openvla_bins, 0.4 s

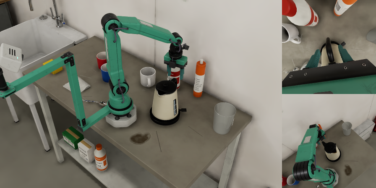R 182 -100 1664, 7 75 66, 86 29 -42, 59. Camera 2152, -2 -76 -65

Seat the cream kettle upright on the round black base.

130 96 102 143 158 92 138
